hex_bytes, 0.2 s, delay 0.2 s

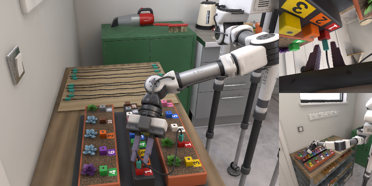R -5 511 538, -24 63 -74, 95 -2 -32, 24. Base. Camera 609, -1 48 87, 100 1 0

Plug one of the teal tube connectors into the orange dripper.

7958046C87F886983EC8D800800800
